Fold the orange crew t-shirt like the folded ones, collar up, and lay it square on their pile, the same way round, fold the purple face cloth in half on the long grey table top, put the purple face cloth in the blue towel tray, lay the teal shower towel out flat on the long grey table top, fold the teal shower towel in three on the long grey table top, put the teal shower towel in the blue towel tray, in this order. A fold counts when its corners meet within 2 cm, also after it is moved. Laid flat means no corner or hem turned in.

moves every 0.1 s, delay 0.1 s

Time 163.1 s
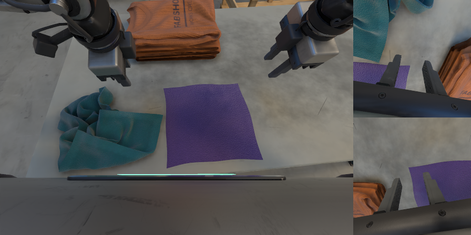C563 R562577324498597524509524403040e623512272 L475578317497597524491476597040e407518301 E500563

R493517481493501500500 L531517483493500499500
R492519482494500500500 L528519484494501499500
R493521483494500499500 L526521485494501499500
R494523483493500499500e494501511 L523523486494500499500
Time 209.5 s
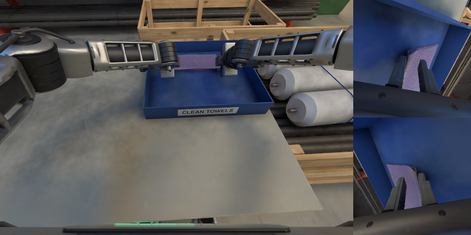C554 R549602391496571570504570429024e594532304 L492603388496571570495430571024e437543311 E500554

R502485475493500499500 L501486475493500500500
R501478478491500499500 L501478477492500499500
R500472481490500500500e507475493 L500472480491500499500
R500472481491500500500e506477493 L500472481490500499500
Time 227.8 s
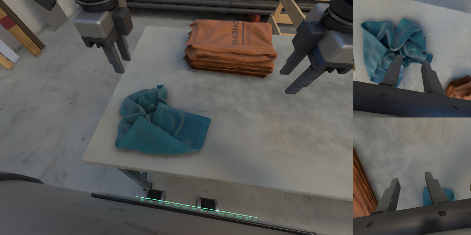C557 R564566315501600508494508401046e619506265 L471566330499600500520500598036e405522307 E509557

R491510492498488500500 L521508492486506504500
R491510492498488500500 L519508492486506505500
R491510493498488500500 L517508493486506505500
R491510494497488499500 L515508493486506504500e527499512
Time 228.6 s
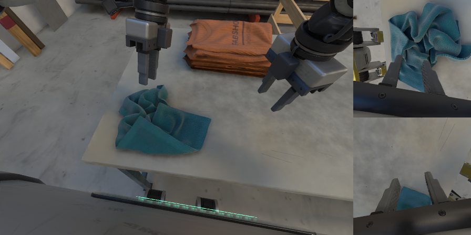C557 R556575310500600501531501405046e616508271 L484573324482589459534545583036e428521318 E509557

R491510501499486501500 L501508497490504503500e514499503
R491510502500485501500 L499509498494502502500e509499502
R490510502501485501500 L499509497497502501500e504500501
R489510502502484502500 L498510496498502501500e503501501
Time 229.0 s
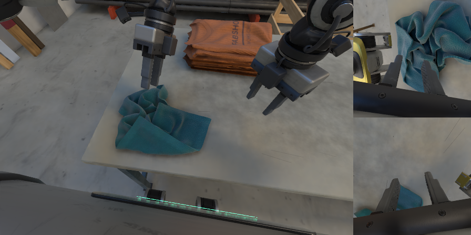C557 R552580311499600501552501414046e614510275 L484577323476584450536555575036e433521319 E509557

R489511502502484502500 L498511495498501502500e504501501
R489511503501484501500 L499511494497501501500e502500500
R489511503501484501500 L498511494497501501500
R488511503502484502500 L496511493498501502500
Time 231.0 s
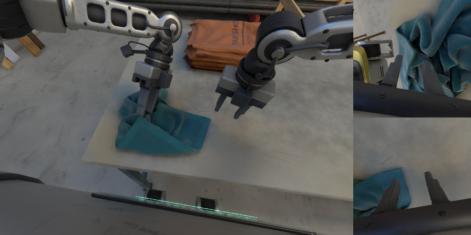C557 R538592314492600504592509462046e606517285 L479593313470577443536564567036e432528319 E509557

L497509493
L497508493
L498508493
L498507494
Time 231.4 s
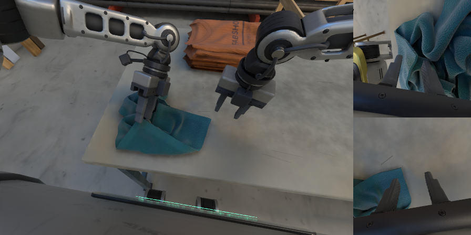C557 R538592314492600504592509462046e606517285 L478597309470577443536564567036e430530319 E509557

L498504496
L499502498
hold
hold
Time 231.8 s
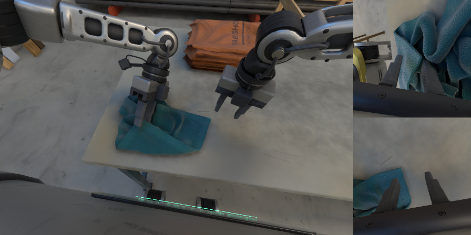C557 R538592314492600504592509462046e606517285 L477598308470577443536564567036e429530319 E509557

hold
L500500500500500500491
hold
hold
L500500500500500500491
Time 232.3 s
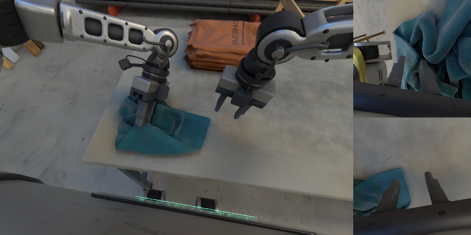C557 R538592314492600504592509462046e606517285 L477598308470577443536564567027e429530319 E509557

hold
L500500500500500500492
hold
L500500500500500500496
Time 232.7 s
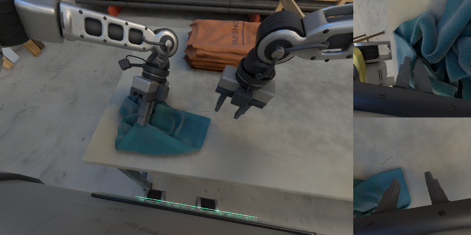C557 R538592314492600504592509462046e606517285 L477598308470577444536564567009e429530319 E509557

hold
L500500500500500500497
hold
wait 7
R496501500 L500494501503500499500
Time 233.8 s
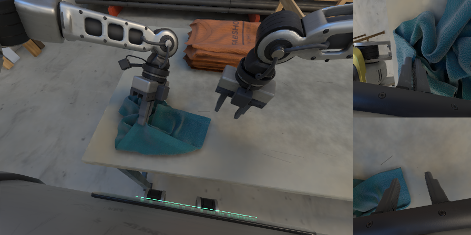C557 R538592314492600504592509462046e606517285 L477598308470577444536564568005e430530319 E509557

R492501501 L499488502506499497500
R488502502 L497483502509498495500
R487503503 L496481503510498494500
R487504502 L495481503511498494500e478480490
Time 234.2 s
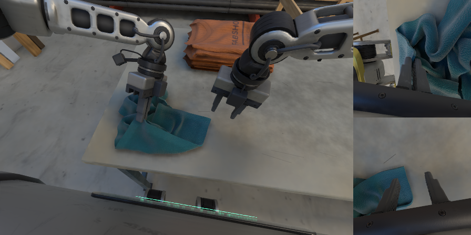C557 R534593314492600503592509462046e602517288 L476592309475584451538555575004e423524316 E509557

R488504502 L494481502511497494500
R489505502 L491482501512497495500
R490507502500499500500 L489483500512497495500
R491508502 L487484499511497495500
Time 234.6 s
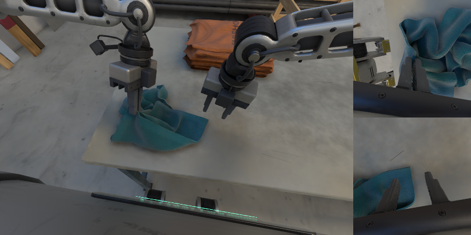C557 R529595315492600503592509462046e598519292 L473584310484593467539537584004e412517310 E509557

R493509501 L486485498510497495500
R495508501 L487489498508498496500
R497505501 L491493498506498498500
R498502501 L496496499503499499500
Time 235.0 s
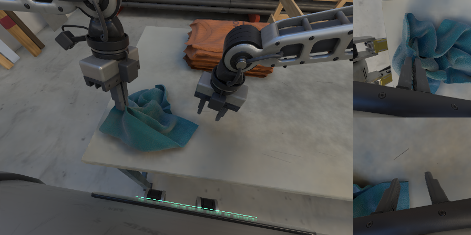C557 R526599316492600503592509462046e596521294 L467578309492598479537522590004e402515303 E509557

R499501500
L500500500500500500500
hold
hold
L501502500498500501500
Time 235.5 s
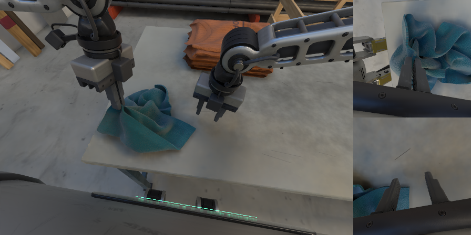C557 R525599316492600503592509462046e595521294 L467578309492598481537520591004e401515303 E509557

L501504500495501502500
L502506500493501503500
L503507500491500504500
L504507499491501504500
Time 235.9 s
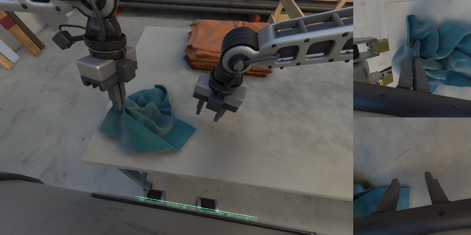C557 R526599316492600503592509462046e595521294 L468580309489596473536529588004e406517306 E509557

L504507499491501504500
L502505500493500503500
L501504500495500502500
hold
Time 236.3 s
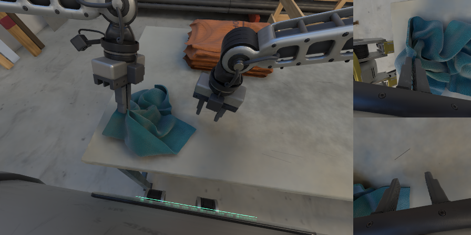C557 R525599316492600503592509462046e595521294 L469582308484591462535542584004e410519310 E509557

hold
L500500500
L500500500499500500500
hold
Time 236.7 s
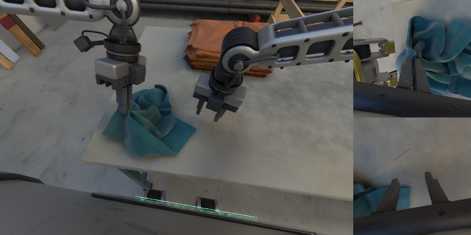C557 R526599316492600503592509462046e595521294 L469583308483590460535543583004e410519310 E509557

hold
L500500500500500500510
hold
hold
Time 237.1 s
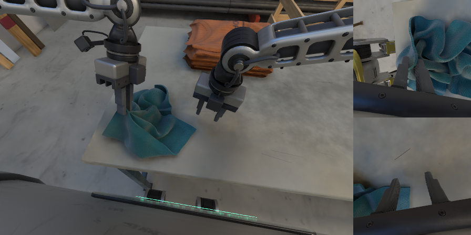C557 R526599316492600503592509462046e595521294 L469583308483590460535543583014e410519310 E509557

hold
hold
hold
hold
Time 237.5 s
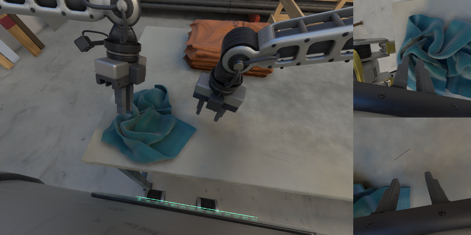C557 R526599316492600503592509462046e595521294 L469583308483590460535543583014e410519310 E509557

hold
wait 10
R501500501 L500500501
R501500503 L501500503 B498500500
R501500505 L501500505 B495500500
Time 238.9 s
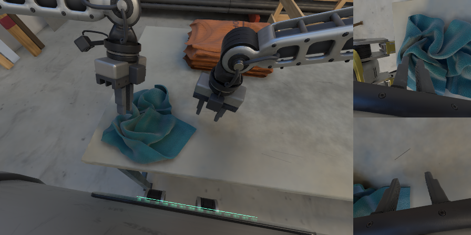C557 R526599316492600503592509462046e595521293 L469583309483590460535543583014e411519310 E509557

R501500506 L501500506 B493500500
R501500508 L501500508e505496502 B491500500
R501500510 L502500511e505496502 B489500500
R501500511 L502500511 B488500500
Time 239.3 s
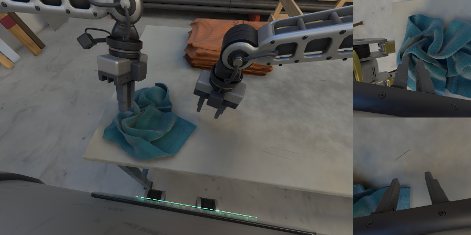C557 R526599320492600503592509462046e595522293 L470583312483590460535544583014e412518310 E509557

R502500513 L502500512 B487500500
R502500514 L502500514 B486500500
R502500514 L502500515 B485500500
R503500515e496498502 L502500515 B485500500
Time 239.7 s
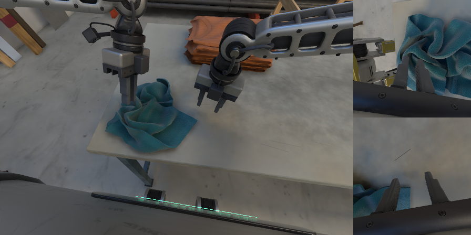C557 R527599325492600503592509462046e594522294 L470583318483590460535544583014e415519312 E509557

R503500515 L502500514 B485500500
R502499515 L503500514 B485500500
R502500513 L502500514 B486500500
R502500512 L502500513 B487500500
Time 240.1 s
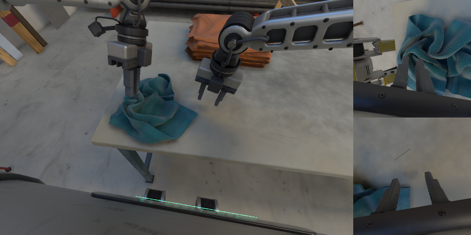C557 R528599332492600503592509462046e592523295 L471583324483590460535544583014e418519313 E509557

R502500512 L502500511 B488500500
R501500510 L501500509 B490500500
R501500508 L501500508 B492500500
R501500506 L501501507 B494500500
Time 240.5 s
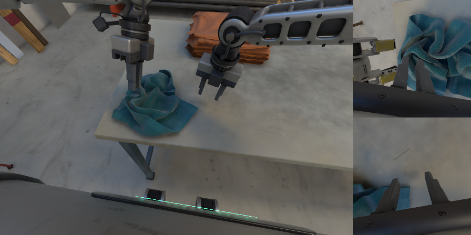C557 R529599337492600503592509462046e591523296 L472583329483590460535543583014e421520315 E509557

R501500504 L501501504 B496500500
L500500502
hold
hold
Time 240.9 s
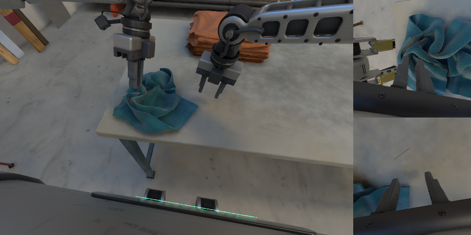C557 R529599338492600503592509462046e590524297 L472583331483590460535543583014e421520316 E509557

hold
R498500499500501500494 L498501498503502499512
R496501498500502500500 L496502497507505498500
R493502496500503500500 L495502496509507496500
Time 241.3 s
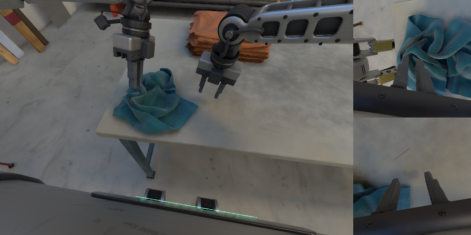C557 R528599338492600503592509461040e590524297 L472583330483591463538540583014e419519314 E509557

R492503495500504500500 L494503496511508496500
R492503495500505500500 L493503495512509496500
R492502495500505500500 L493503495512509496500
R492502496500504500500 L493503495512509496500
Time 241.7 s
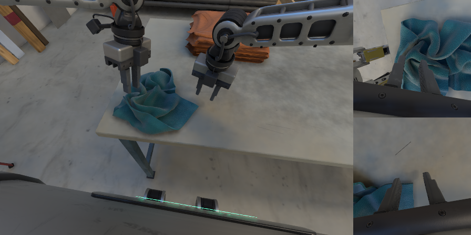C557 R525600336492600504589509455040e588524298 L469585328485597482550523583026e411518310 E509557

R493502496500504500500 L493503495512509496500
R493502495500504500500 L494503495512509496500
R492502495500504500500 L494502495511509496500
R491503496500504500500 L494502495511509496500
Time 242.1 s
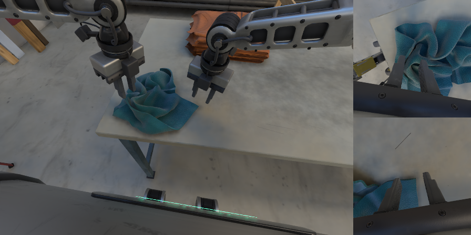C557 R522601334492600505586509450040e586524299 L466586326490600502563504578026e402519304 E509557

R492503496500505500500 L494502495512509496500
R493502495500505500500 L494502495512509496500
R492502495500504500500 L494502495511508496500
R493501497500503500500 L495502496509507497500
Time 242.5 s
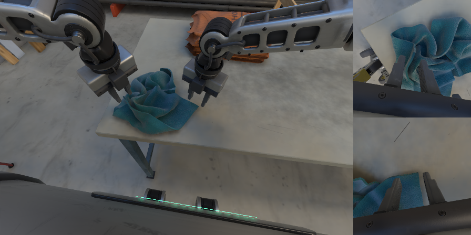C557 R518602332493600505582509444040e583524300 L463587324498598521573487567026e394521297 E509557

R496501498500502500500 L497501497506505498500
L499500499503502499500
hold
hold
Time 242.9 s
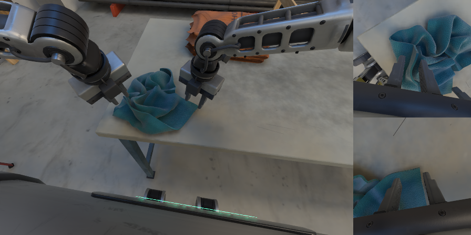C557 R517603331493600505581509442040e583524300 L462587323502596529576479562026e391522294 E509557

R500501500 L500504501
R500503500 L500508502
R500505500 L501512504e503501504
R499505500500500501500 L501514504e503502504
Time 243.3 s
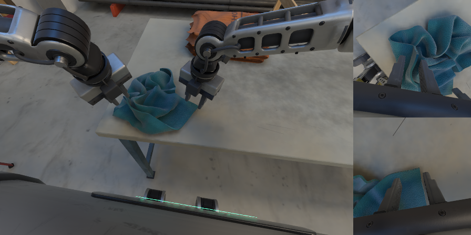C557 R517604331493600505581509442040e583525300 L462589323502596529576480562026e392523295 E509557

R499505500 L501514505e503504504
R500505500 L501514505
R500505500 L501511503
L500508502500500499500
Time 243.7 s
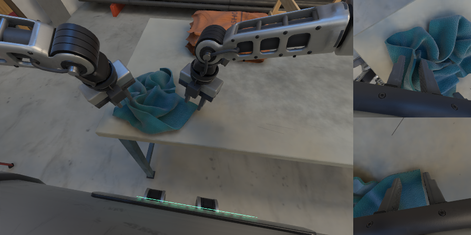C557 R516605331492600505581509442040e583526300 L463595325502596528576480562026e393525297 E509557

R500501500
hold
L500500500
hold
L500500500500500500491
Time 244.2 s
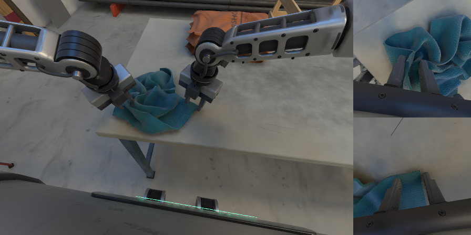C557 R516606331492600505581509442040e582526300 L463597326503596529576479562026e393525297 E509557

L499500501
L498499502500500500492
hold
L500500501500500500497
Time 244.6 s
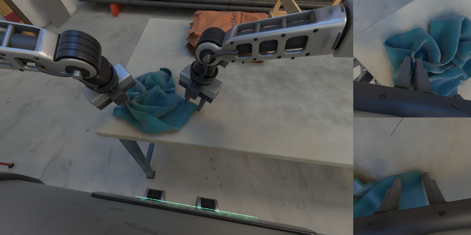C557 R516606331492600505581509442040e582526300 L462597326503596529576479562008e392525296 E509557

hold
L500500500500500500497
L500500499
hold
